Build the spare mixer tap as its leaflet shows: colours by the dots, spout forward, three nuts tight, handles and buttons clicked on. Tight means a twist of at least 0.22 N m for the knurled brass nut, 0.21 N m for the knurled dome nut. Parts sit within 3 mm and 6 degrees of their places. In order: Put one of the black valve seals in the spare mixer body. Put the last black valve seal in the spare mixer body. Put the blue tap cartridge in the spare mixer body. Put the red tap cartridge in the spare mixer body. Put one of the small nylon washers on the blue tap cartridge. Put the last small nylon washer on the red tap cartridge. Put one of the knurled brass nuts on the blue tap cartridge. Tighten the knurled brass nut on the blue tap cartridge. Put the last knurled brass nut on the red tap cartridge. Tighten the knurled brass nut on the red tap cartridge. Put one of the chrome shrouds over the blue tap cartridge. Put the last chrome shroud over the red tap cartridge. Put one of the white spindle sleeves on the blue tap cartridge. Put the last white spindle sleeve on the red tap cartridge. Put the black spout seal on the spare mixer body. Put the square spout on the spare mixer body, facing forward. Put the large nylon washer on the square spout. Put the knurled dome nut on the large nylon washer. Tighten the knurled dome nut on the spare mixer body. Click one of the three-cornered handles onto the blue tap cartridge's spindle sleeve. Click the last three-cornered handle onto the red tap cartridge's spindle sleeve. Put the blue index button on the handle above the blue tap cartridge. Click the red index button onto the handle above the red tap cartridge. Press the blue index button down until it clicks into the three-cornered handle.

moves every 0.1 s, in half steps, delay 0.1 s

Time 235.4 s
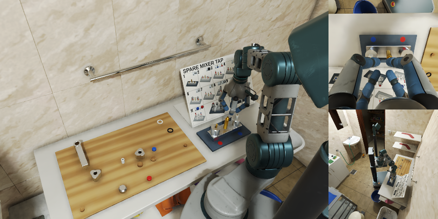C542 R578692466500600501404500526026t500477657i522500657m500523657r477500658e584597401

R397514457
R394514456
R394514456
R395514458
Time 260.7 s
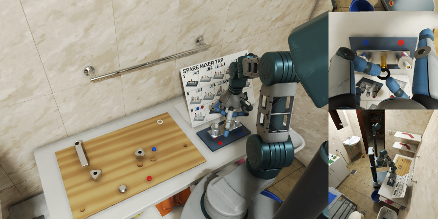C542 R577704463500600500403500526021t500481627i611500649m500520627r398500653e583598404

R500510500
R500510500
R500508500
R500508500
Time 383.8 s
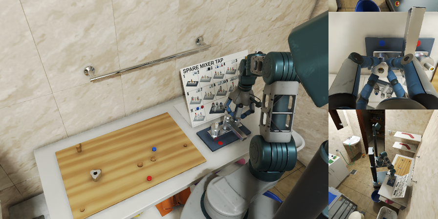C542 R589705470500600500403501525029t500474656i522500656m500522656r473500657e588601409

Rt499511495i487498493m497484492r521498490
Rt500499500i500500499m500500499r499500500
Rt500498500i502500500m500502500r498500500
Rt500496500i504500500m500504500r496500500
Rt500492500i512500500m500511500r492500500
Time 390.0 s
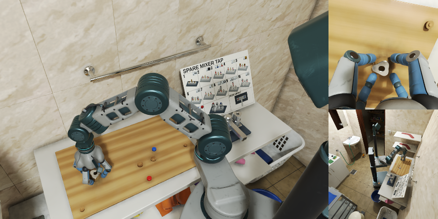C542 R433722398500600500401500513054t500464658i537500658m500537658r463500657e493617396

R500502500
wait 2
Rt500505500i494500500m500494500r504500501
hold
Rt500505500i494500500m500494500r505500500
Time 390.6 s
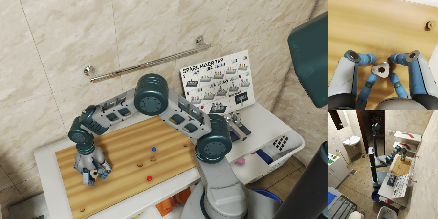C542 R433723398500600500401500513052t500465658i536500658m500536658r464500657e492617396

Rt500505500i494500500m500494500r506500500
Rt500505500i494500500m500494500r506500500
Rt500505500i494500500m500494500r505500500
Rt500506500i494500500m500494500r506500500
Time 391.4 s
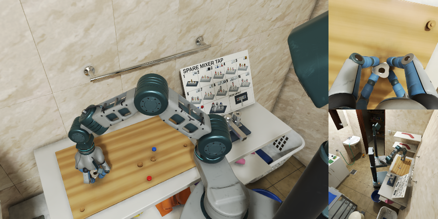C542 R433723398500600500401500513031t500474657i524500657m500525657r473500658e492617396

R500490500t500524487i466500478m500466478
R500484500i467500480m500466479
R500476500t500523488
R500470500
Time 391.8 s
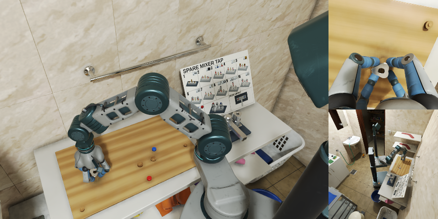C542 R433720398500600500401500513030t500475656i523500657m500524657r473500657e493616396

R500470500
R501470502
R501470502
R500476500
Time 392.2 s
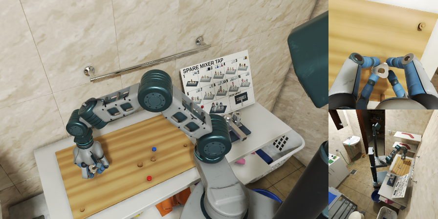C542 R433714398500600500401500513030t500475657i523500657m500524657r473500657e495614396

hold
hold
hold
R519496509
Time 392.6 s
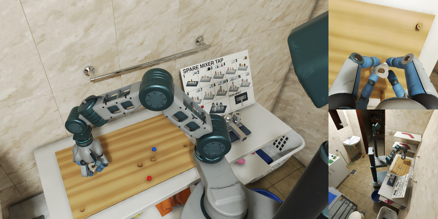C542 R433712398500600500401500513030t500475657i523500657m500524657r473500657e496612396

R540494518
R564490527500502500500
R579488534
R591484540500502500500m499466479e585472518
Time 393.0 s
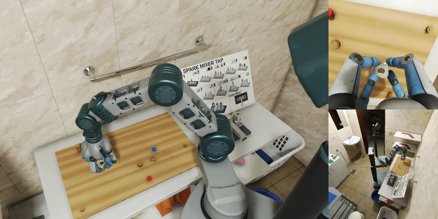C542 R442710402500600501401500514030t500475656i523500657m500524657r473500658e503609398

R599484544499502498500i468499480m499466479r537499477
R602484545499504498500i468499480m499466479
R601484543i468499480m498466479
R602484545499504498500i468499480m498466479r537499477
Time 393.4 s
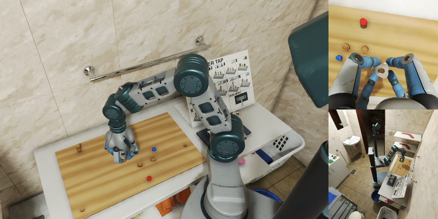C542 R463707412500600500401500516030t500475656i523500656m500524657r473500658e521603401

R602484545i468499480m498466479r537499477
R602486545499504498500i468499480m498466479
R602484545i468499480m498467479r537499476
R602484545502504499500i468499480m498467479r537499476
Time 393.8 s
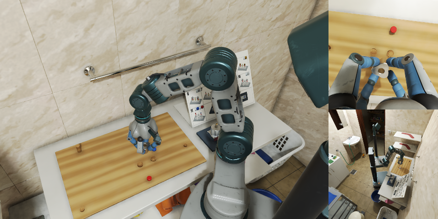C542 R485704421500600500402500518030t500475656i523500656m500524657r473500658e539598402

R602484545i468499480m498467479r537499476
R602484545499504498500i468499480m498467479r537499476
R602484545499504498500i468499480m498467479r537499476
R600486546i468499481m498467479r537499476
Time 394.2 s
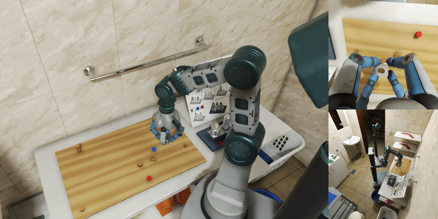C542 R507700430499600500402499521030t500475656i523500656m500524657r473500657e557595400

R599486544502504499500i468499481m498467479r537499476
R601484543i468499481m497467479r537499476
R602484545500504497500i468499481m497467479r537499476
R602484545i468499481m497467479r537499476
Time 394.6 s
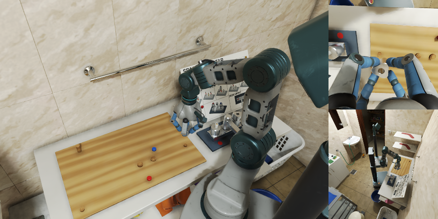C542 R529697440499600500403499523030t500475656i523500656m500524657r473500657e570594395

R600486546500504500500i468499481m497467479r537499476
R598486543i469499481m497467479r537499476
R594486541i469499481m497467479r538499476e530504498
R580494536500502497500i469499481m497467479r538499476
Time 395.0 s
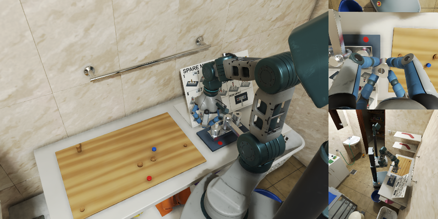C542 R550694449499600500403499525030t500475656i523500656m500524657r473500657e577594392

R566504529i469499481m497467479r538499476
R540516521i469499482m497467480r538499476
R521522512i469499482m497467480r538499476
R510516503i469499482m497467480r538499476
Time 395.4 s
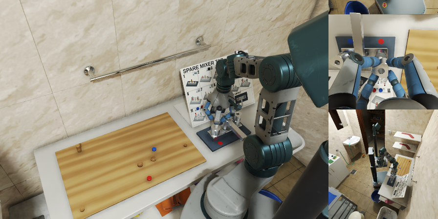C542 R562696455500600500403500525030t500475656i523500656m500524657r473500657e581595394

Ri469498482m497467480r538499476
Ri469498482m497467480r538499476
Ri469498482m497467480r538499476
Ri469498482m497467480r538498476
R499504498500498500500t499523488i469498482m496467480r538498475
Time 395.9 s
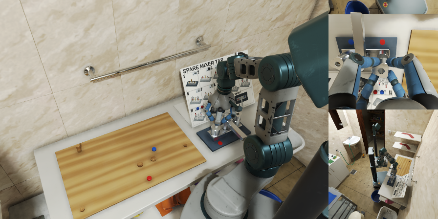C542 R563697455500600500403500526030t500475656i523500656m500524657r473500657e580595395

R497508500500496500500t499523488i470498482m496467480r538498475
R497510500500496500500t499523488i470498482m496467480r538498475
R500510500t499523488i470498482m496467480r538498475
R500510500t499523488i470498482m496467480r538498475
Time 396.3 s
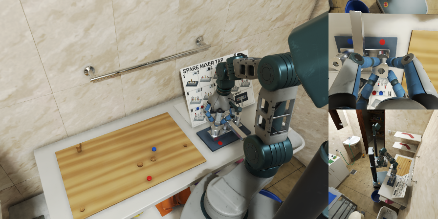C542 R562699455500600500403500524030t500475656i523500656m500523657r473500657e580595396

R500510500t499523488i470498482m496467480r538498475
R500518500t499523488i470498482m496467480r538498475
R500526500t499523488i470498483m496467480r538498475
R500524500t499523488i470498483m496467480r538498475
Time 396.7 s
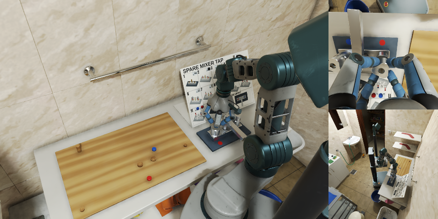C542 R562701455500600500403500523030t500475656i523500656m500523657r473500657e580596398

R499518498t499523488i470498483m496467480r538498475
Rt499523488i470498483m496468480r538498475
Rt499523488i470498483m496468480r538498475
R500504500t499523488i470498483m496468480r538498475
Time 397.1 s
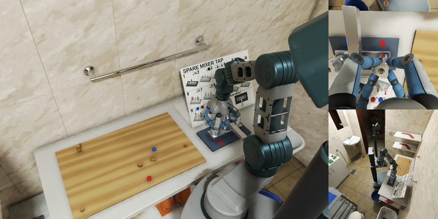C542 R562705455500600500403500524030t500475656i523500657m500523657r473500657e579596400

Rt499523488i470498483m496468480r538498475
Rt499523488i471498483m496468480r538498475
R500498500t499523488i471498483m496468480r538498475
R500494500t499523488i471498483m496468480r538498475
Rt499523488i471498483m496468480r538498475
R500494500t499523488i471498483m496468480r538498475
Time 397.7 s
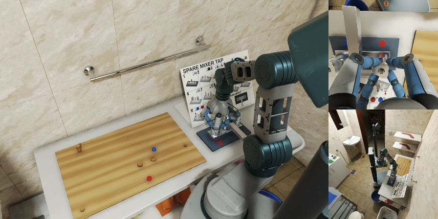C542 R562705455500600500403500523030t500475657i523500657m500523657r473500657e579596399

Rt499523488i471498483m496468480r538498475
Rt499523488i471498483m495468480r538498475
Rt499517492i477498489m497475487r530498483
Rt500506498i492499497m499491497r511499496
Rt500499500i501500500m500501500r499500500
Rt500497500i503500500m500503500r497500500
Rt500496499i505500499m500505499r496500499
Rt500491500i512500500m500511500r491500500
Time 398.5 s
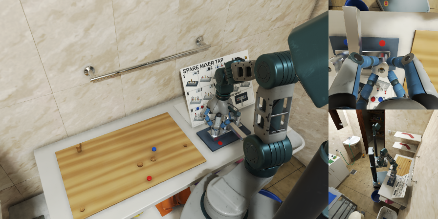C542 R562704455500600500403500523035t500472657i525500657m500526657r471500658e579596399

Rt500491500i510500500r493500500
Rt500495500m500506500r496500500
R499500498t500499500m500502500
R499492498
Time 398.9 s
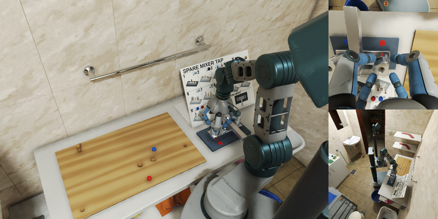C542 R562704455500600500403500523054t500463657i536500657m500536657r463500657e579596399

R499484498
R500474500
R499468498
R488466497
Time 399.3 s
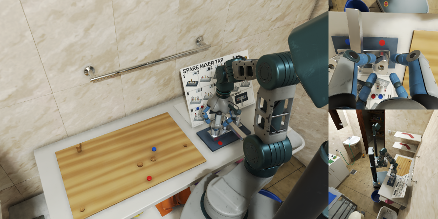C542 R562701455500600500403500523054t500463657i537500657m500536657r464500657e580595397

R472470493500504500500
R448486486500508500500
R425502478500510500500
R410514474498512501500
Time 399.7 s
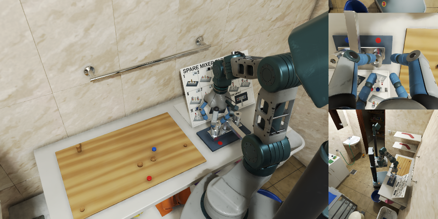C542 R556695453500600501404500526054t500463657i537500657m500536657r464500657e579594394

R403520472498516501500
R402522470500518500500
R400522471500518500500
R400520471500518500500
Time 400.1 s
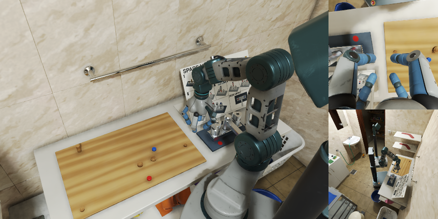C542 R536699447500600500407500537054t500463657i537500657m500536657r464500657e571595397

R400520471500518503500
R402522470500518503500e443510524
R403522472500518500500e439512522
R406520472500516500500e437514519
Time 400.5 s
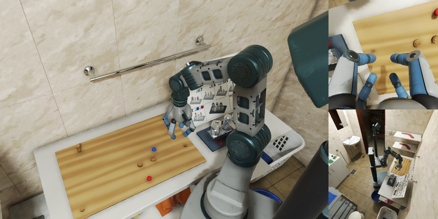C542 R515703441500600500413500549054t500463657i537500657m500536657r464500657e559596403

R410520474500512503500
R427524479500508503500
R447528484500506500500
R466530490500504500500
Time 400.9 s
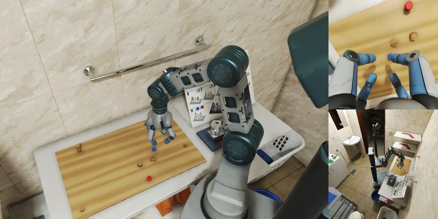C542 R497708436500600500418500557054t500463657i537500657m500536657r464500657e545599407

R482526496
R494516499
hold
hold
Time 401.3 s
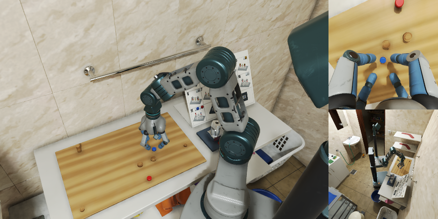C542 R492714434501600500419501559054t500463657i537500657m500536657r464500657e539601409

hold
R500508500t500511500i489500500m500489500r511500500
R500516500
R501522502t500505500i496500500m500496500r504500500
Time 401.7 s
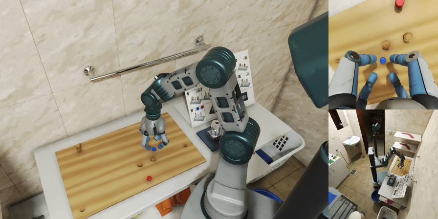C542 R492715434500600500419500559043t500469657i532500657m500531657r468500657e539601409

R501522502500502500500t500507497i488500495m500488495r512500495
R501522502t500503500i497500500m500497500r503500500
R500524500t500509497i485500494m500485494r515500494
R500524500t500517491i473500485m500473485r527500485
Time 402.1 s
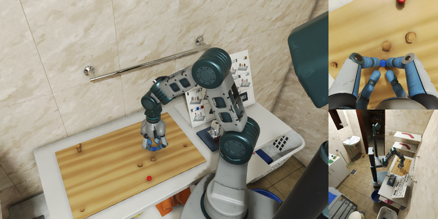C542 R492720435500600500420500560027t500476656i523500656m500522656r477500656e536603410

R500524500t500501499i497500499m500497499r503500499
R500520500t500504499i493500497m500493497r507500497
R500514500t500490506i514500507m500514507r486500507
R500508500i513500507m500514507r486500507
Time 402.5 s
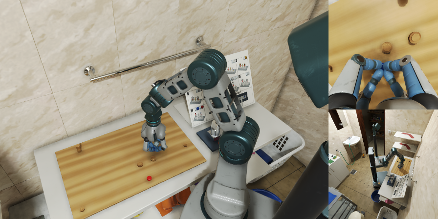C542 R492724435500600500420500560008t500484653i512500651m500512651r488500651e533605412

Rt500492504i515500507m500516507r483500508
Ri507500503m500508503r487500506
Ri503500501m500503501r497500501
R500502500
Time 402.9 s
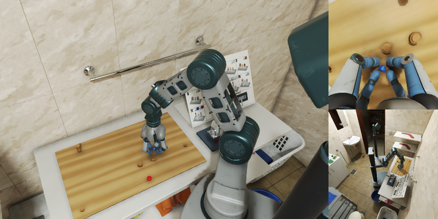C542 R492725435500600500420500560031t500476657i525500658m500525658r475500658e533605412

hold
Rt500505500i495500500m500495500r505500500
hold
Rt500505500i494500500m500494500r506500500
Rt500505500i494500500m500494500r506500500
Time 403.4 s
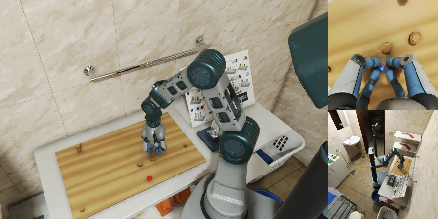C542 R492725435500600500420500560024t500479658i522500658m500523658r477500658e533605412

Rt500505500i494500500m500494500r506500500
Rt500505500i494500500m500494500r506500500
Rt500500499i494500499m500499499r501500499
Rt500503499i498500499m500496498r503500498
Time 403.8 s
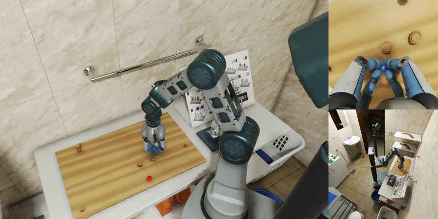C542 R491724435500600500420500560016t500483658i516500658m500518659r482500659e533605412

Rt500506497i494500497m500492496r508500496
Rt500509497i491500495m500488495r512500495
Rt500508496
hold
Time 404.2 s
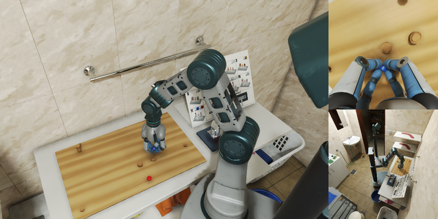C542 R492724435500600500420500560015t500484658i514500658m500518658r483500658e533605412

R500498500
R500490500
R500480500
R500474500t500506497i493500496m500490495r506500497
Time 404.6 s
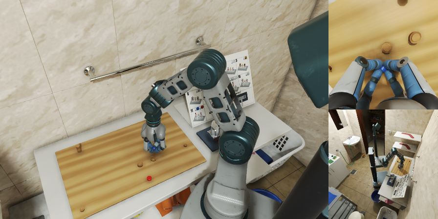C542 R492724435500600500420500560014t500485657i514500657m500518658r485500657e533605412

R500472500
R500472500t500506498i493500497m500489495
R500472500
R500474500
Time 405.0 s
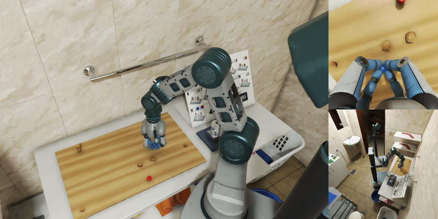C542 R492718435500600500420500560014t500485657i514500657m500518658r485500657e537602410

R500484500
hold
hold
Rt500505498i495500497m500492496r505500498
Rt500502499i498500499m500497499r502500499
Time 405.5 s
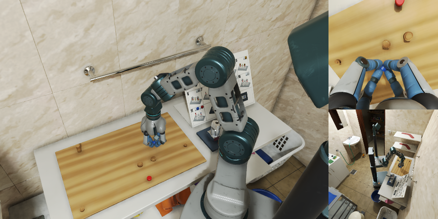C542 R492715435500600500420500560014t500485658i514500657m500518658r485500657e538601409

Rt500499500i501500500m500501500r499500500
Rt500497500i503500500m500503500r497500500
Rt500495500i505500500m500505500r495500500
Rt500491499i510500500m500508499r491500500
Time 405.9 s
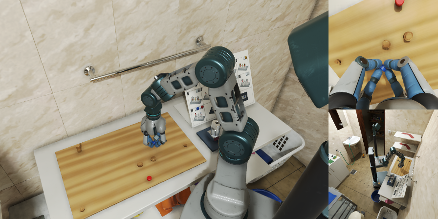C542 R492715435500600500420500560018t500483658i516500657m500520659r483500658e538601409

Rt500493499i508500500m500504499r493500500
Rt500497500i505500500r496500500
hold
hold
